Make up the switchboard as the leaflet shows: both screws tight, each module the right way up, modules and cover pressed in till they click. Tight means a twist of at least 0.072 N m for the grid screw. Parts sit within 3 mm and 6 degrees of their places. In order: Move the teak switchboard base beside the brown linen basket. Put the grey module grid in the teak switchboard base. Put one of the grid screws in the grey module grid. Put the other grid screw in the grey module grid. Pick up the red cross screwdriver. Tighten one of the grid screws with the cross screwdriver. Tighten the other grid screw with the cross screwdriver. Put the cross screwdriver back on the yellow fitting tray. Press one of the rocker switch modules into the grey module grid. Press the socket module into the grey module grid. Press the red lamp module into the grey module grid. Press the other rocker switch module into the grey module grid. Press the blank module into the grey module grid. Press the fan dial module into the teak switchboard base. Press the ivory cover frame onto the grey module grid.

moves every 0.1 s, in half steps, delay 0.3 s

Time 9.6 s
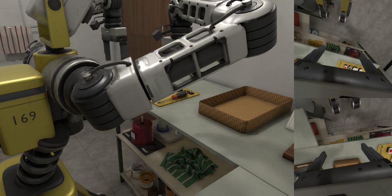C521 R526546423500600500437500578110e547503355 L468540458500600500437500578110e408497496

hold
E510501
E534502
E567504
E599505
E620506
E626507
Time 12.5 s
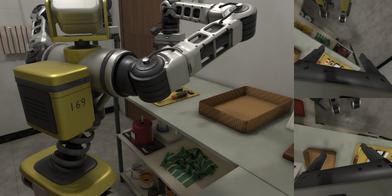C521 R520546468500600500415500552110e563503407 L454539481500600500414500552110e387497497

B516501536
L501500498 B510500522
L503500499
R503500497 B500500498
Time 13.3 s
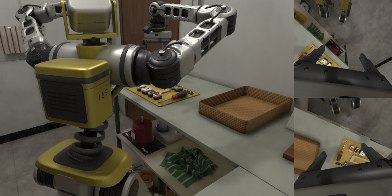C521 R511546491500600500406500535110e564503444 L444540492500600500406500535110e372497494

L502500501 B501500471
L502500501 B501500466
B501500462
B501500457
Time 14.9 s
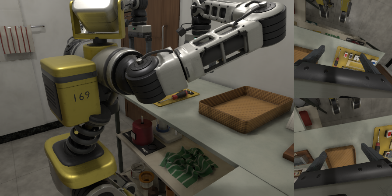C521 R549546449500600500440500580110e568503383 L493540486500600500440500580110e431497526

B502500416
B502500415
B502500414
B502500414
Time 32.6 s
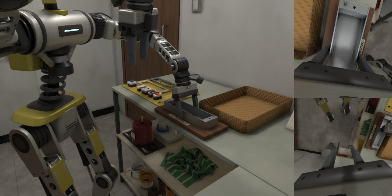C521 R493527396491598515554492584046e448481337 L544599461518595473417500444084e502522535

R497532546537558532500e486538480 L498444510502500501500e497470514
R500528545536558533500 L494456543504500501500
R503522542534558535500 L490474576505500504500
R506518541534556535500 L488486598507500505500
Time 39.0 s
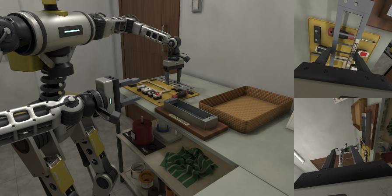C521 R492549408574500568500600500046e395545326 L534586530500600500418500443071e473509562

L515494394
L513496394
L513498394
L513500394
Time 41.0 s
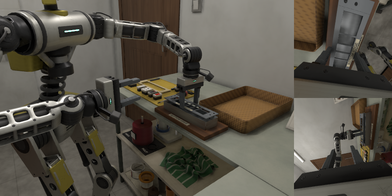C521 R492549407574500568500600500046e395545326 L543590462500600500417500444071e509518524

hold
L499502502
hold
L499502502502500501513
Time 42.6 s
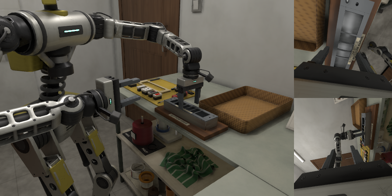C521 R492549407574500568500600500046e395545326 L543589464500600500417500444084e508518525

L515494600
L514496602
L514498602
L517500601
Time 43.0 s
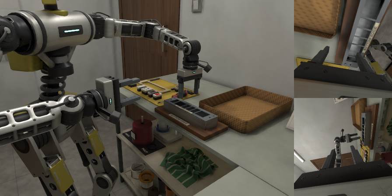C521 R492549408574500568500600500046e395545326 L546584482500600500417500444084e502515537

L516504603
L514504602
L515506600
L517510601
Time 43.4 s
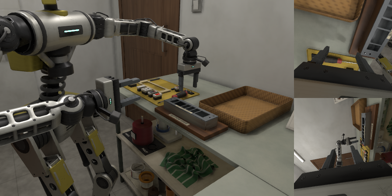C521 R492549408574500568500600500046e395545326 L549584502500600500417500444084e493513547

L515514600e487494512
L516516598
L514522591
L510532579
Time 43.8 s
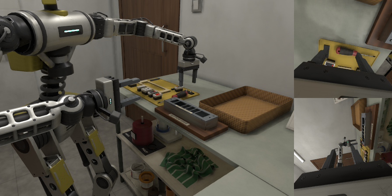C521 R492549407574500568500600500046e395545326 L552586527500600500417500444084e488513552

L508530552
L504526527
L503516510
hold
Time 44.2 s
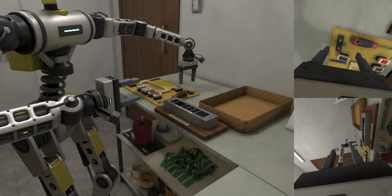C521 R492549408574500568500600500046e395545326 L555591546500600500417500444084e487513553

L500500500
hold
L500500500500500500460
L500500500500500500460
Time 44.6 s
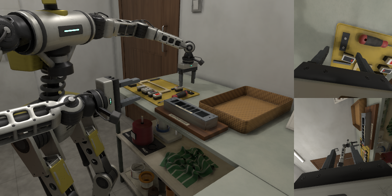C521 R492549408574500568500600500046e395545326 L556594550500600500417500444084e488515552

L500500500500500500460
L498500499500500500472
hold
L500500500
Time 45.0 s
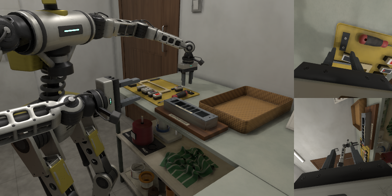C521 R492549407574500568500600500046e395545326 L556594550500600500417500444033e488515552

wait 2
L500502500
L501512498
L501524498
L499532497
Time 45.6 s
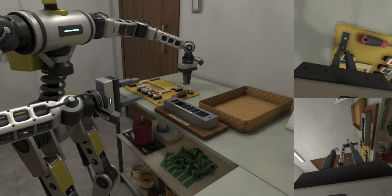C521 R492549408574500568500600500046e395545326 L556594550500600500417500444016e488515552

L500532500
L500528500
L501520498
L500512500
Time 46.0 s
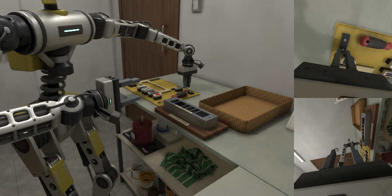C521 R492549408574500568500600500046e395545326 L556599549500600500417500444016e489516551

hold
hold
hold
hold
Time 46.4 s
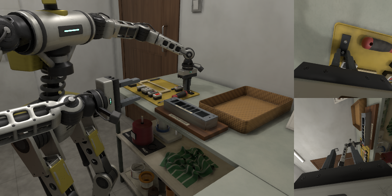C521 R492549408574500568500600500046e395545326 L556603549500600500417500444016e490518549

L500500500500498500484
hold
L500500500500500500500
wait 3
L500496500
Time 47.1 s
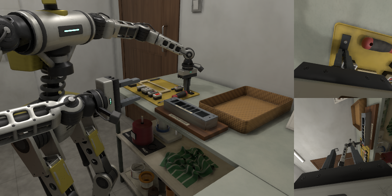C521 R492549407574500568500600500046e395545326 L556603549500600500417500444008e490518549

L500482500
L498464499
L495450492
L489444479
L478450453
L467458429
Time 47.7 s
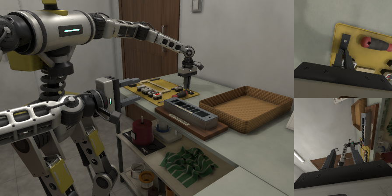C521 R492549408574500568500600500046e395545326 L556599549500600500417500444008e489517551

L460470414
L457480411
L456486408
L456488408
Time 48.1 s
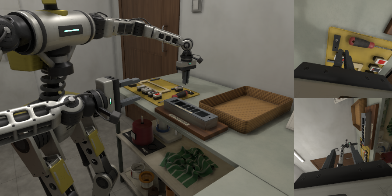C521 R492549408574500568500600500046e395545326 L551589540500600501417501444008e484512555

L456490408
L456494408e517496489
L457498406
L459500407
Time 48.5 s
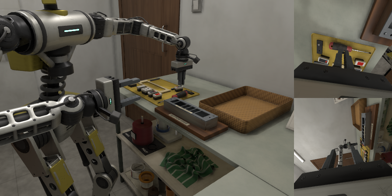C521 R492549408574500568500600500046e395545326 L542585520500600501417501444008e482512556

L460506414
L465508424
L474510445
L483512466
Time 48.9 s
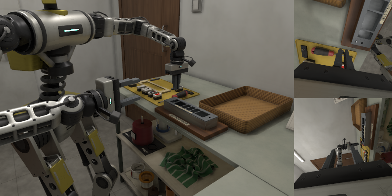C521 R492549407574500568500600500046e395545326 L533584500500600501417500444008e487512553

L491508486498500499500
L497504497
hold
L502500501
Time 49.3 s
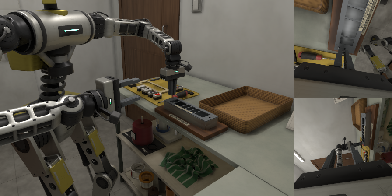C521 R492549407574500568500600500046e395545326 L527586487500600501417500444008e492514548

hold
hold
hold
hold
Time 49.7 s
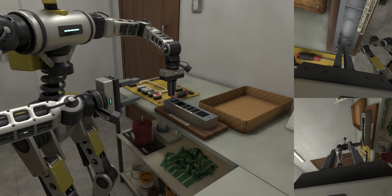C521 R492549408574500568500600500046e395545326 L527587487500600500417500444008e492514548

hold
L500508500
L498514499499502502500
L498516499
L498514499
L500512500
L500508500
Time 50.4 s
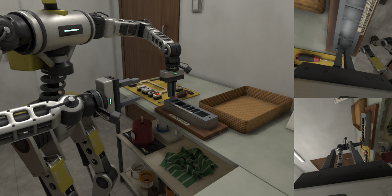C521 R492549407574500568500600500046e395545326 L527588487500600499417499444008e492515548

L500504500
hold
hold
L501502498500500500510
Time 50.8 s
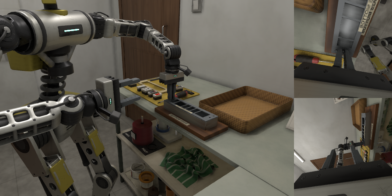C521 R492549408574500568500600500046e395545326 L526591487499600500417499444008e493516547

L501502498500500500508
hold
hold
R500500500
hold
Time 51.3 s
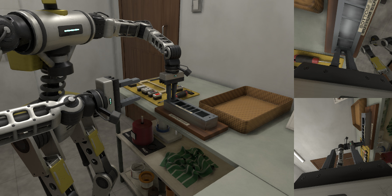C521 R492549408574500568500600500046e395545326 L526591487499600500417499444018e493516547

L503492503
L505480508
L516476525
L531482553
L545492573
L550500582501498498500
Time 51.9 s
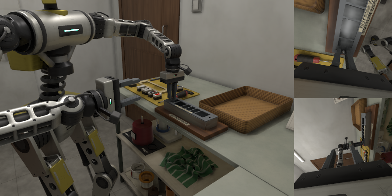C521 R492549407574500568500600500046e395545326 L527589487499600499417499444016e492515548

L552504582
L553506585
L553508585
L554510583e503494499
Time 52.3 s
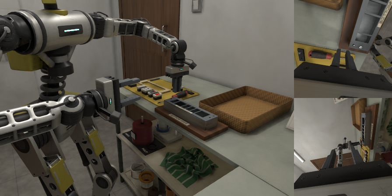C521 R492549408574500568500600500046e395545326 L536587501500600500417500444016e488513552

L552510582
L552512582
L549516579
L546518574
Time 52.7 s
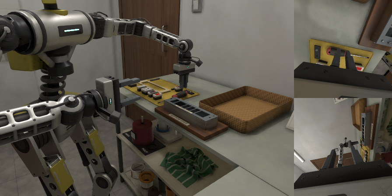C521 R492549408574500568500600500046e395545326 L545588517500600499417500444016e486513553

L536518557503500499500
L524518537
L512512520
L505506508
